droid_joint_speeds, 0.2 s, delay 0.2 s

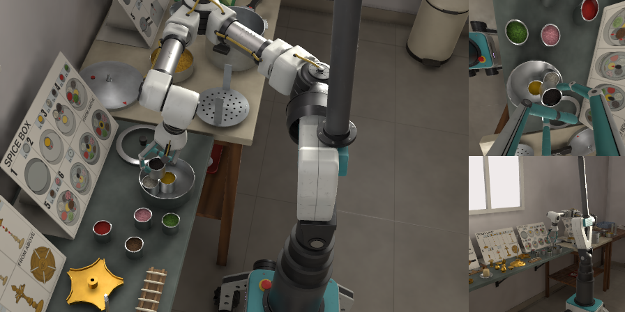R joints 103 38 -89 124 -97 98 -63, 439 -99 98, 20 -13 -97, 82 -52 24, 64, tips 0 53 155, 28 14 200, -27 14 200. Torso joints 249. Camera 246 1029 1479, 0 -66 -76, -99 -9 8

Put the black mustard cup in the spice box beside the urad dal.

[0.00, 0.01, 0.00, 0.00, 0.00, 0.00, 0.01, 0.71, 0.000, 0.000, 0.000, 0.000, 0.000, 0.000, 0.000, 0.000, 0.000, 0.000]
